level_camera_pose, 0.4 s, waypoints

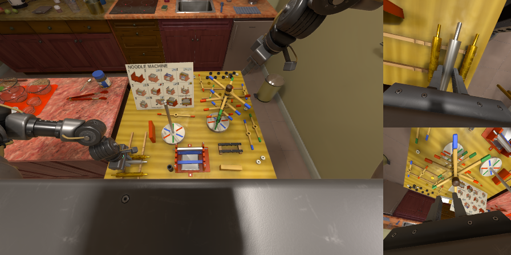R 221 323 452, -18 92 35, -71 12 -70, 26. L -334 677 179, 1 100 2, 1 2 -100, 23. Base. Head 0 60. Camera 753, 0 87 50, 100 0 0
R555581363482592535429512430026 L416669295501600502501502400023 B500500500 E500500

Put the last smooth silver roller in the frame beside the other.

L425637316507599514492515401000
